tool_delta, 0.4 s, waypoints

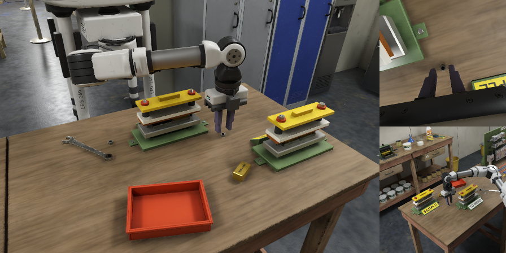R 105 451 694, 0 100 -1, 91 0 42, 26. Base. Camera 1343, 1 55 84, 100 -1 0

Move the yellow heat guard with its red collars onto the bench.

R509482413499500555500 B499500500
